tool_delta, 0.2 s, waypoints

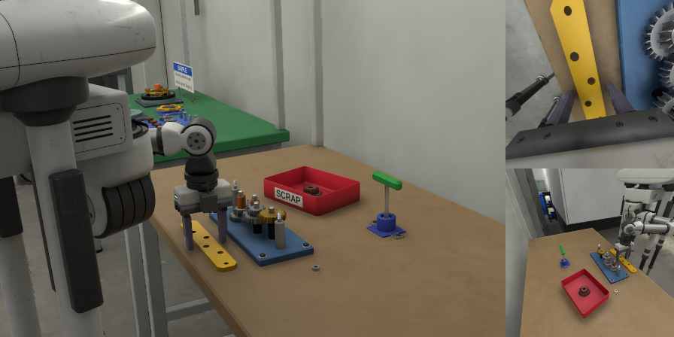R -123 505 1134, -1 100 0, 91 1 40, 61. Base. Camera 1340, -2 30 95, 100 5 0

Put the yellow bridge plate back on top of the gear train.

R500500501500500500467 B500500500
